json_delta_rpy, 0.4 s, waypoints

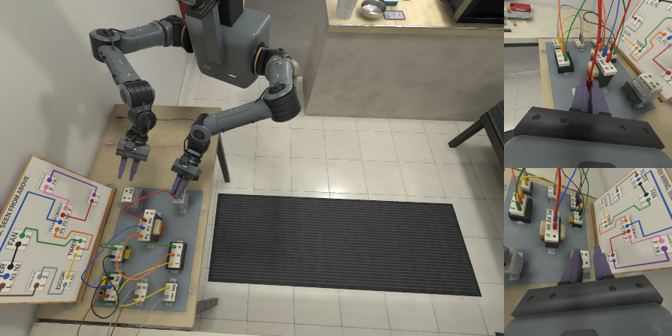R 696 -29 220, 80 -3 -60, 37 -76 53, 24. L 661 122 131, 91 -2 -41, -2 -100 0, 9. Base. Camera 817 518 986, -39 -20 -90, -44 90 -1

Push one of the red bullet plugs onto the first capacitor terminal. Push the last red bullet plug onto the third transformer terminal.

{"right": {"position": {"x": 0.0, "y": -0.5, "z": 0.1}, "rotation": {"roll": 0.1, "pitch": -0.1, "yaw": -0.1}}, "left": {"position": {"x": -2.0, "y": 0.2, "z": -10.9}, "rotation": {"roll": 0.1, "pitch": 0.4, "yaw": 0.0}, "grip": 0.00}, "base": {"forward": 0.1, "left": 0.1, "turn_left": 0.0}}
